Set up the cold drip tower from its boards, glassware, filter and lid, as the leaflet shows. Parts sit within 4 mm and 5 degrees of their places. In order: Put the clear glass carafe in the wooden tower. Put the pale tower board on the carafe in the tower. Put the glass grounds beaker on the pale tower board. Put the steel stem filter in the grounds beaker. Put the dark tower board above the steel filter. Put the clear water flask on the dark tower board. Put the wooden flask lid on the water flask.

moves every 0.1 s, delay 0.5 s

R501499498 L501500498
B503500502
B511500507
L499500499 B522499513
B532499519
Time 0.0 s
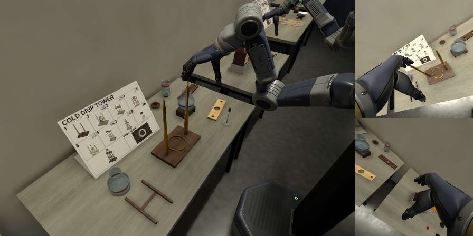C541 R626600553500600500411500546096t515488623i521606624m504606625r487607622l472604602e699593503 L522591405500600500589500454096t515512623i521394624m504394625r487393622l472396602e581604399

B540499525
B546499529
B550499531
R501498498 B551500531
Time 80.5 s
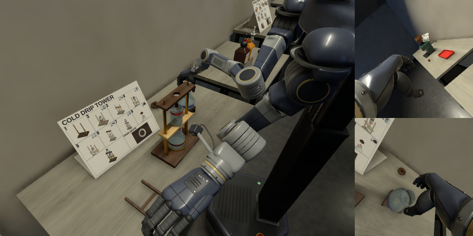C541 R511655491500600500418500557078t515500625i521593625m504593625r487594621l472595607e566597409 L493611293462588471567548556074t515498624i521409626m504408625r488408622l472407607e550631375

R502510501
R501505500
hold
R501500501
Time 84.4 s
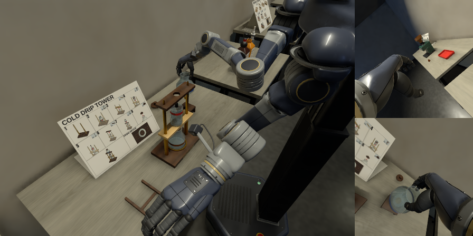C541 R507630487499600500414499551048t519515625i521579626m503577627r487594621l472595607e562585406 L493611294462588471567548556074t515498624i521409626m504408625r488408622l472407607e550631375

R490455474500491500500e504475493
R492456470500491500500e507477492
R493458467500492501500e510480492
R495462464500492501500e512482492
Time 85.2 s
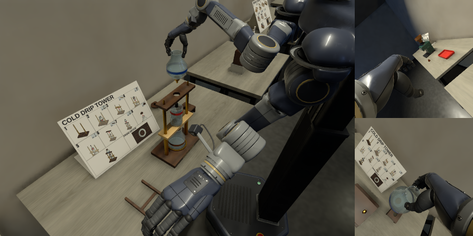C541 R496591465498600500404498527048t519515625i521579626m503577627r487594621l472595607e565564400 L493611293462588471567548556074t515498624i521409626m504408625r488408622l472407607e550631375

R507483452500491500500e518503490
R508490456500492501500e519507490
R507496463500493501500e513511494
R504505478499496500500e505514498
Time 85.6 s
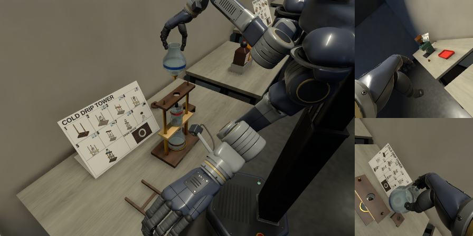C541 R496578446498600500401498514048t519515625i521579626m503577626r487594621l472595607e571562396 L493611293462588471567548556074t515498624i521409626m504408625r488408622l472407607e550631375

R502512494e503511499
R501511502
R501506502
hold
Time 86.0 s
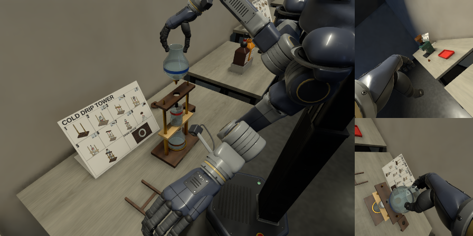C541 R498574426497600501400497501048t519515625i521579626m503577627r487594621l472595607e579565392 L493611293462588471567548556074t515498624i521409626m504408625r488408622l472407607e550631375

hold
hold
hold
hold
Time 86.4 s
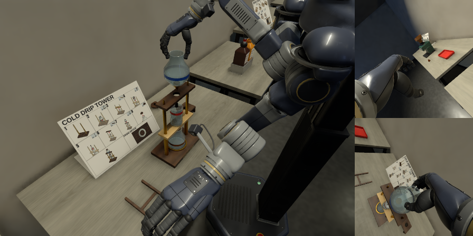C541 R498578425497600500400497500048t519515625i521579626m503577627r487594621l472595607e580569392 L493611294462588471567548556074t515498624i521409626m504408625r488408622l472407607e550631375

R502503501
R502506501
R501508500499500500500
R501509500
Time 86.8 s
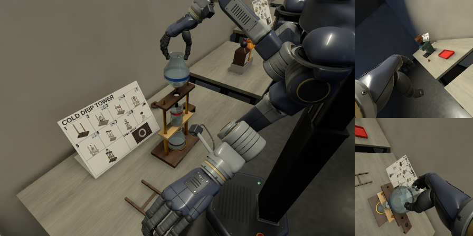C541 R498579424497600500400497500048t519515625i521579626m503577627r487594621l472595607e580569392 L493611293462588471567548556074t515498624i521409626m504408625r488408622l472407607e550631375

R502509501
R502509501
R502506501
R502503501
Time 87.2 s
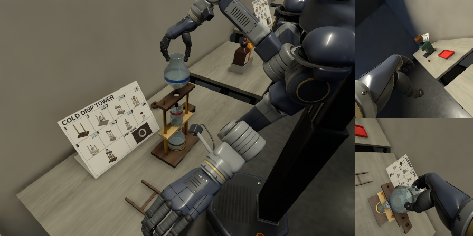C541 R498581424497600499400497500048t519515625i521579626m503577626r487594621l472595607e580570392 L493611293462588471567548556074t515498624i521409626m504408625r488408622l472407607e550631375

hold
hold
hold
R501501501
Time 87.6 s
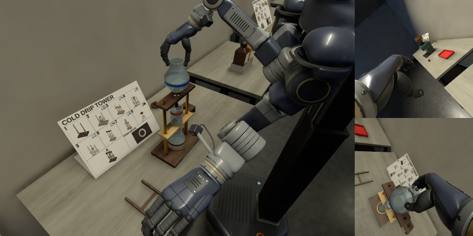C541 R498585424497600499400497500048t519515625i521579626m503577626r487594621l472595607e581573392 L493611293462588471567548556074t515498624i521409626m504408625r488408622l472407607e550631375

R501504501
R501507502
R502507501
R502507501
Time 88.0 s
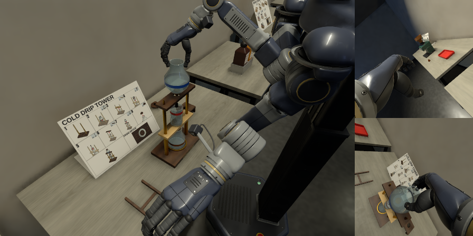C541 R498586424497600499400497500048t519515625i521579626m503577627r487594621l472595607e581574392 L493611293462588471567548556074t515498624i521409626m504408625r488408622l472407607e550631375

R502506501
R502503501
hold
hold
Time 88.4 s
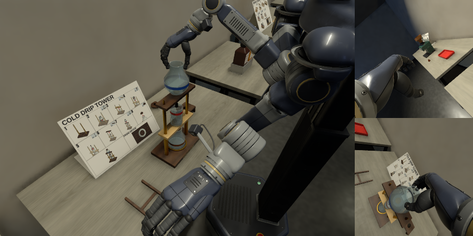C541 R498589425497600499400497501048t519515625i521579626m503577626r487594621l472595607e582576392 L493611293462588471567548556074t515498624i521409626m504408625r488408622l472407607e550631375

R501500501
R501501501t499512499i500493500m501494499
Rt500504500i500498500m500498500
R502499501t500499500i500501500m500501500r500501500l500501500
Rt500498500i500502500m500502500r500503500l500502499
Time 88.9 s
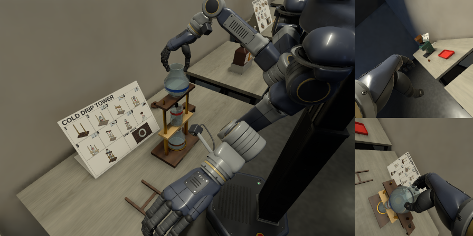C541 R498591425497600499400497501049t519514625i521579627m503577626r487594621l472595607e582577392 L493611293462588471567548556074t515498624i521409626m504408625r488408622l472407607e550631375

R501498501t500497500i500503500m500504500r500504500l500503499
R502494501t500496500i500504500m500504500r500505500l500505498e499493499
R502489501t498488499i500511499m500513499r500507500l500507496
R502483500t497490499m501512499r500507500l500507496
R501479500t497493499l500504498
R501482501r500499500l499502499
R501487501r500496500l499499501
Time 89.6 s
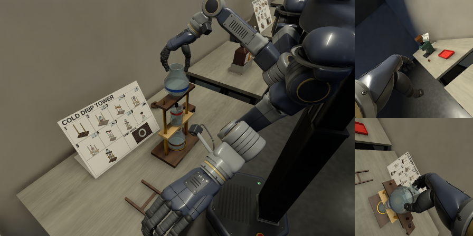C541 R498590425497600499400497501056t519511626i521583627m503581627r487598622l472597606e582576392 L493611294462588471567548556074t515498624i521409626m504408625r488408622l472407607e550631375

R502493501t499500500r500494500l500497502
Rr500494500l500495502
Rr500494500l500495502
Rr500495500l500496502
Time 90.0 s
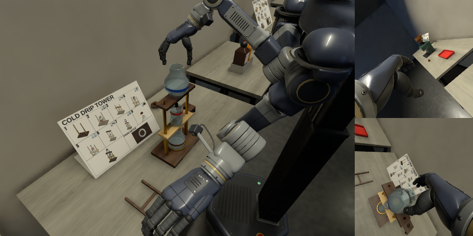C541 R498582424497600499400497501076t516502625i521592626m504593626r487604622l472602604e580571392 L493611293462588471567548556074t515498624i521409626m504408625r488408622l472407607e550631375

Rl501496502
R501499501r500498500l501498501 L501502501
Rl500499500e498500500 L501507501e501508500
Re497502501 L502511501e499513500
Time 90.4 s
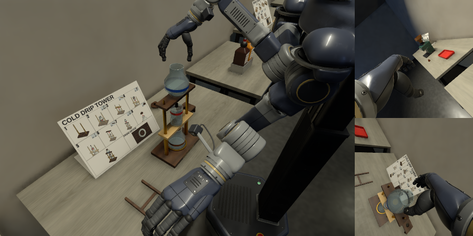C541 R498580425497600499400497501076t515501625i521592626m504593626r487596622l472596606e580570392 L493611293462588471567548556074t515498624i521409626m504408625r488408622l472407607e550631375

Re496505501 L502514501e498515500
Re496505502 L501513500e499515500
Re496505502 L501512501e499513500
R502500501e497503501 L501508501e499509500
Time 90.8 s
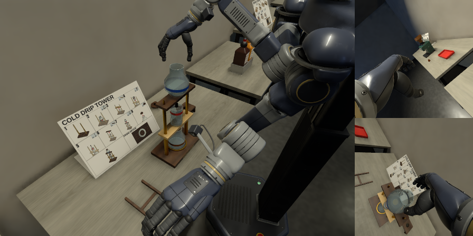C541 R498580425497600499400497501076t515501625i521592626m504593626r487593622l473593608e580570392 L493613294462588471567548556074t515498624i521409626m504408625r488408622l472407607e550632375

R502500501 L502503501e499505500
hold
hold
hold
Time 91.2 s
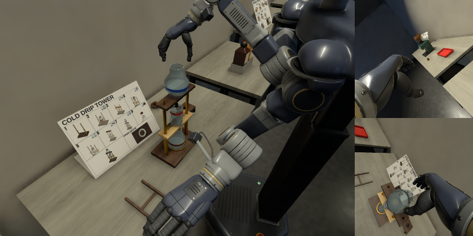C541 R498580424497600499400497501076t515501625i521592626m504593626r488593622l473590609e578572392 L493619293462588471567548556074t515498624i521409626m504408625r488408622l472407607e550639375

hold
R500500509500501500500t500507500i500493500m500493500r500492500l499493500
R499502519500502500500t500511500i500489500m500488500r500488500l499489500
R496506531500503500500t500511500i500489500m500488500r500488500
R493511541500504500500t500510500i500490500m500490500r500495500
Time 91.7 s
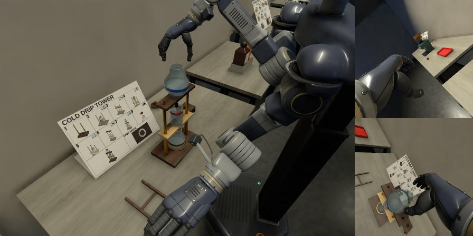C541 R498580425497600499400497501076t515501625i521592626m504593626r488593622l473590609e578573392 L493620294462588471567548556074t515498624i521409626m504408625r488408622l472407607e550640375

R490520544500506500500i500497500m500498500r500495500e479504513
R488528543500508500500t499500500i500497500m500497500e481510512
R487533539500508500500t500501500i500497500e482514513 L501500500
R487536536500507500500t501513498i500491499m500494499 Le501499501
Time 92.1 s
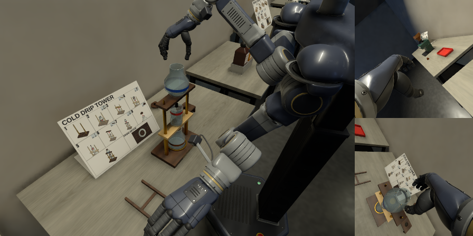C541 R497582432497600499400498503057t515511625i521583626m504582626r488582622l472580609e574573394 L493620293462588471567548556074t515498624i521409626m504408625r488408622l472407607e550640375

R487538535500507500500t500503500i500499500m500499500r500499500
R487539535501507500500
R486538535501507500500e485519517
R486540533500507500500t500497500e486517517
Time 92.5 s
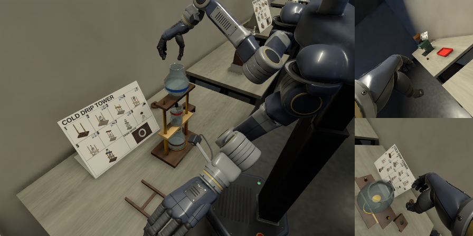C541 R491593450498600499401498513048t515515625i521578626m504578626r488578622l472579609e565576400 L493620294462588471567548556074t515498624i521409626m504408625r488408622l472407607e550640375

R487540532500507501500e487518518
R487540532500507501500e488519519
R487541531500506500500e489519520
R487543529500506500500e490519521
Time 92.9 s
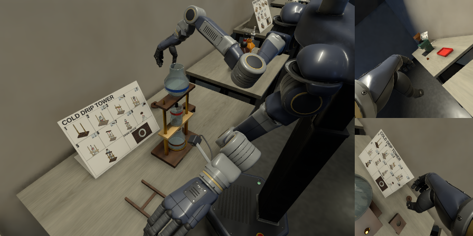C541 R484610465499600500403499524043t515519625i521576626m504576626r488577622l472579609e558585407 L493620293462588471567548556074t515498624i521409626m504408625r488408622l472407607e550640375

R487543528501507501500e492519521
R487543528501507501500e492519523
R488544526500507500500e492518524
R488545525500507500500e493517525
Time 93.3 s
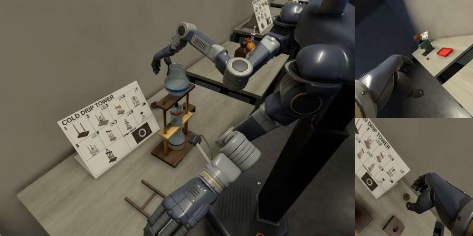C541 R478628479499600499406500533044t515517624i521576626m504577626r488577622l472579609e552593415 L493620293462588471567548556074t515498624i521409626m504408625r488408622l472407607e550640375

R487545525501506500500e494516527
R487545525501506501500e494515529
R487546524500507501500
R488545523500507501500
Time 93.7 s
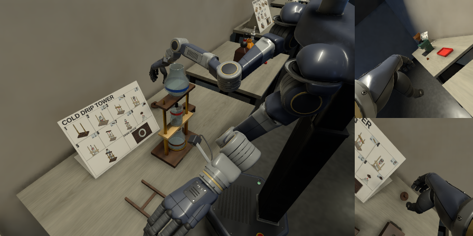C541 R472648491500600499410500543044t515517624i521576626m504577626r488577622l472579609e548600425 L493620293462588471567548556074t515498624i521409626m504408625r488408622l472407607e550640375

R490544520501505500500
R492542515501504500500
R495533508
R499521503
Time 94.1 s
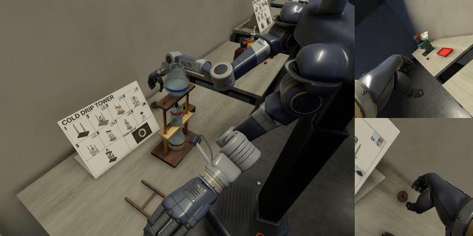C541 R466668501500600500414500552044t515517624i521576626m504577626r488577622l472579609e546607438 L493620294462588471567548556074t515498624i521409626m504408625r488408622l472407607e550640375

R501510500500500501500 L502499500
R501502499
hold
hold
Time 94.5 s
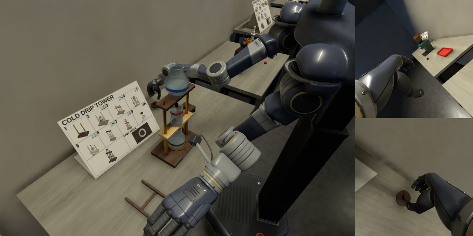C541 R462686508501600500418501557044t515517624i521576626m504577626r488577622l472579609e545612452 L493620294462588471567548556074t515498624i521409626m504408625r488408622l472407607e550640375

hold
hold
hold
hold
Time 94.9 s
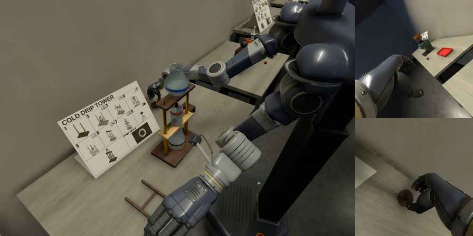C541 R462689508500600500418500557044t515517624i521576626m504577626r488577622l472579609e546614453 L493620294462588471567548556074t515498624i521409626m504408625r488408622l472407607e550640375

hold
R501506500
R502513500
R503516500
R502515500
R502509500
R502502500
hold
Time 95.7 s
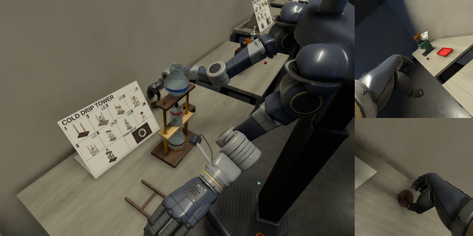C541 R462691508500600500418500557044t515517624i521576626m504577626r488577622l472579609e546614455 L493620294462588471567548556074t515498624i521409626m504408625r488408622l472407607e550640375

hold
Rt501508500i500493500m500493500
Rt502515500i500494501m500493501
Ri500494501m500492501
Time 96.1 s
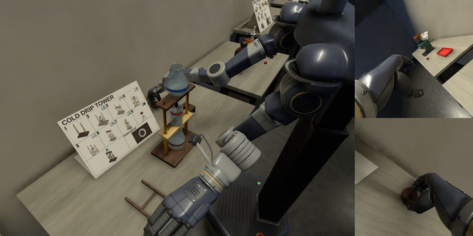C541 R462696508500600500418500557044t515517624i521576626m504577626r488577622l472579609e547616458 L493620294462588471567548556074t515498624i521409626m504408625r488408622l472407607e550640375

Ri500493500m500492500
Ri500491499m500491499
Ri500492499
hold
Rt499502500i500496499m501495498
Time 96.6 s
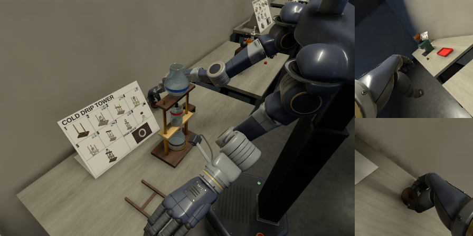C541 R462696508500600500418500557029t516527625i521571626m504571626r488577622l472579609e547616458 L493620294462588471567548556074t515498624i521409626m504408625r488408622l472407607e550640375

Rt499505500i499495499m501494498
Rt499507498i499494498m501494497
Rt499510497i499494498m500494497
hold
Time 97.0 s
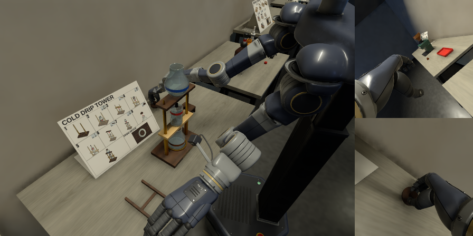C541 R462696508500600500418500557017t517531625i521563626m504563626r488577622l472579609e547616458 L493620294462588471567548556074t515498624i521409626m504408625r488408622l472407607e550640375

Rt499512497i500495499m500496498
hold
R502495500
R501489500e496494494
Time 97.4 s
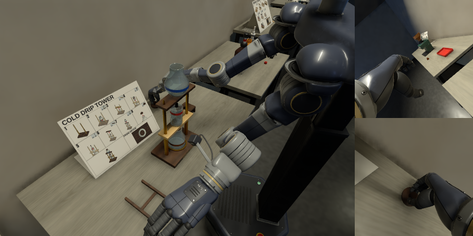C541 R462696508500600500418500557015t517530625i521560625m504560625r488577622l472579609e547616458 L493620294462588471567548556074t515498624i521409626m504408625r488408622l472407607e550640375

R501480500
R501472500
R502471500
R502476500
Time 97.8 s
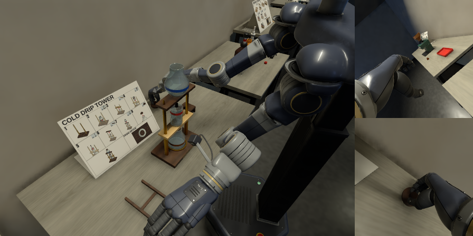C541 R462696508500600500418500557015t516531625i521561626m504561625r488577622l472579609e547616457 L493620294462588471567548556074t515498624i521409626m504408625r488408622l472407607e550640375

R502485500
hold
hold
hold
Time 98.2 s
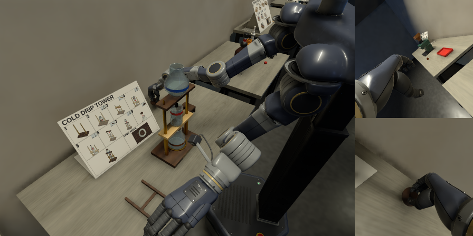C541 R462687508500600500418500557015t516531625i521561626m504561625r488577622l472579609e545612451 L493620294462588471567548556074t515498624i521409626m504408625r488408622l472407607e550640375

hold
R503492496500499500500
R505483491500498500500
R507470484500496500500e500490476
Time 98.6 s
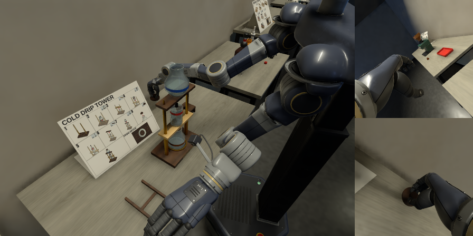C541 R462682508500600500418500557014t516531625i521561626m504561625r488577622l472579609e545611449 L493620294462588471567548556074t515498624i521409626m504408625r488408622l472407607e550640375

R510461479500495500500e501486470
R512455475500494500500e503485468
R513453473499494499500e504484470
R512453472499494499500e505483472
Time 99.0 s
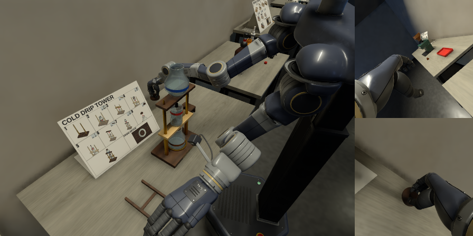C541 R463678506500600500417500556014t516531625i521561626m504561625r488577622l472579609e545610446 L493620294462588471567548556074t515498624i521409626m504408625r488408622l472407607e550640375

R512453473499494499500e506482474
R513453472499494499500e506481476
R513453472500494499500e507481477
R514453471500494499500e507479478
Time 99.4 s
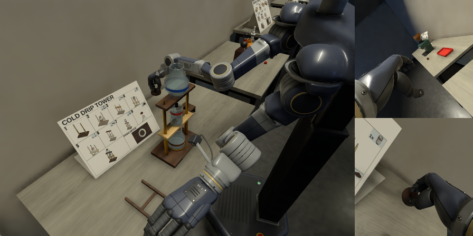C541 R467660496500600500413500549014t516531625i521560626m504561625r488577622l472579609e547604431 L493620293462588471567548556074t515498624i521409626m504408625r488408622l472407607e550640375

R514453471499493499500
R514454471499492500500
R514455471499492500500
R514455470499493499500e509475483
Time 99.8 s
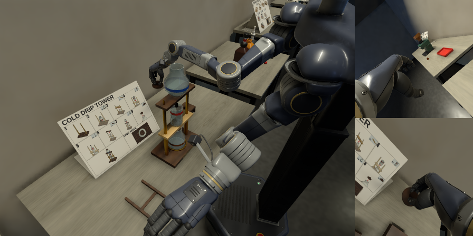C541 R472640483500600499409500541014t516531625i521560626m504561625r488577622l472579609e550596420 L493620294462588471567548556074t515498624i521409626m504408625r488408622l472407607e550640375

R514455470499494499500
R514455469499493499500
R515455470499493499500
R515455470500493500500e512475487
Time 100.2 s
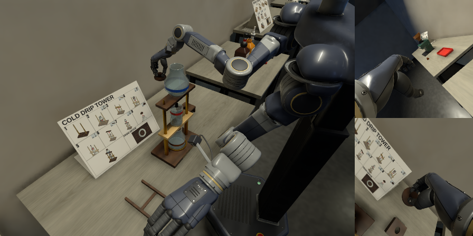C541 R478620470500600499405500530014t516531625i521560626m504561625r488577622l472579609e554588411 L493620293462588471567548556074t515498624i521409626m504408625r488408622l472407607e550640375

R515456469500494500500
R515456469499494500500
R515456469499493499500
R516460466499493499500e506491496
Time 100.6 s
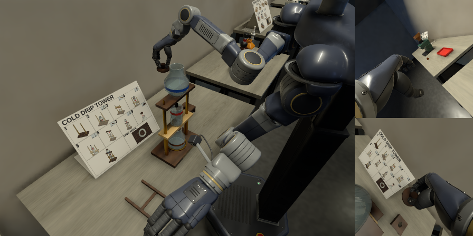C541 R484601456501600498402502521014t516531625i521560626m504561625r488577622l472579609e559578405 L493620293462588471567548556074t515498624i521409626m504408625r488408622l472407607e549640375

R517467463499493500500e507499495
R518483460499494500500e513504491
R518497462499495499500e520506487
R512509476
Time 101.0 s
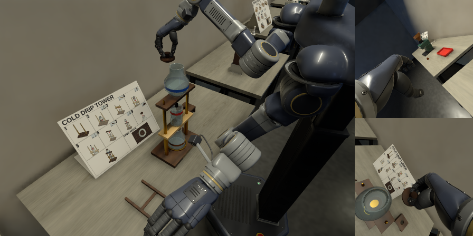C541 R490582443502600497401502511014t516531625i521560626m504561625r488577622l472579609e565568400 L493620293462588471567548556074t515498624i521409626m504408625r488408622l472407607e549640375

R505515492500499500500
R502513501
R501507502499499500500
hold
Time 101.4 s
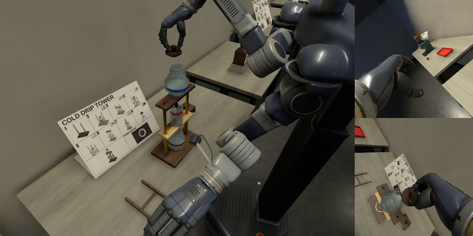C541 R497574426502600497400502502014t516531625i521560626m504561625r488577622l472579609e571569396 L493620294462588471567548556074t515498624i521409626m504408625r488408622l472407607e550640375

hold
hold
hold
R501500501
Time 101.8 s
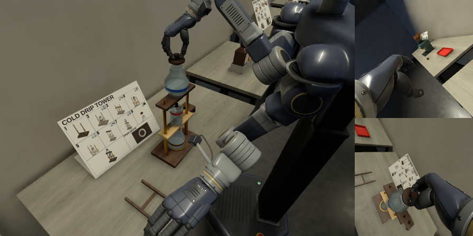C541 R498579423502600497400502500014t516531625i521560626m504561625r488577622l472579609e573573395 L493620294462588471567548556074t515498624i521409626m504408625r488408622l472407607e550640375

R502500502
R502500502
hold
hold
R502503502
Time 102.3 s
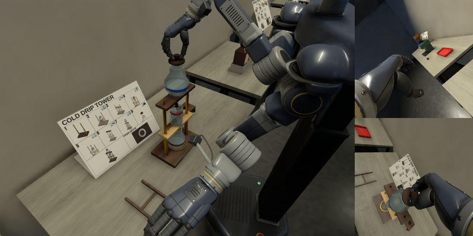C541 R498579423502600496400502500014t516531625i521560626m504561625r488577622l472579609e573573395 L493620293462588471567548556074t515498624i521409626m504408625r488408622l472407607e550640375

R502507503500500501500
R501508502
R501508501
R502507501
R502507501
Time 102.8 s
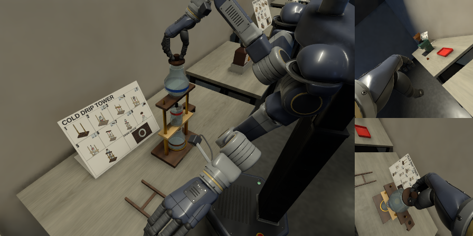C541 R498579424502600496400503500014t516531625i521560626m504561625r488577622l472579609e573574395 L493620293462588471567548556074t515498624i521409626m504408625r488408622l472407607e550640375

hold
hold
Rt499501500i500501500m500500501
R501500501i500501500m500499500
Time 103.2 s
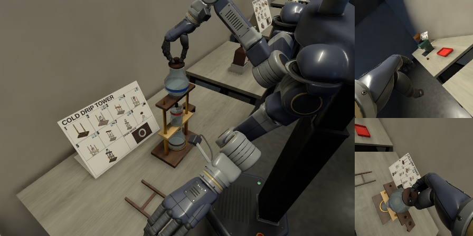C541 R498583424502600496400502500014t516531625i521560626m504561625r488577622l472579609e574577394 L493620294462588471567548556074t515498624i521409626m504408625r488408622l472407607e550640375

Rt500499500m500501500r500501500l500501500
R502497501t500499500i500501500m500502499r500503500l500503500
R502490501t500497500i500503500m500503500r500504500l500504500
R502482502t500496500i500504500m500504500r500505500l500505500
R507472506t500489499i500513500m500511500r500511500l500510499e496481502
R515467512r500508500l500507500e493481504
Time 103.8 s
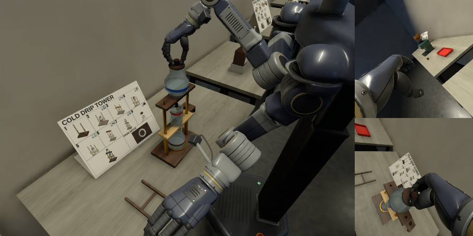C541 R498584424502600496400502500017t515530625i521562626m504562625r488577622l472579609e574577394 L493620294462588471567548556074t515498624i521409626m504408625r488408622l472407607e550640375

R527478522m500508500r500503500l501502500
R537494532r500497500l501495501
R542504536r500494500l500493501
R542509536r500494500l500493500e500499500
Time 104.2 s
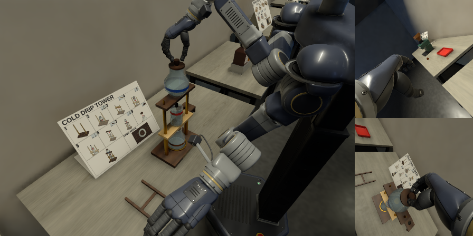C541 R499577425502600496400502500027t515525625i521567626m504567625r488583622l472586609e573572395 L493620293462588471567548556074t515498624i521409626m504408625r488408622l472407607e550640375

R540513534r500493500l500494500
R536515530r500493500l500495500
R527514523l500497500e500498499
R518510515e502495499
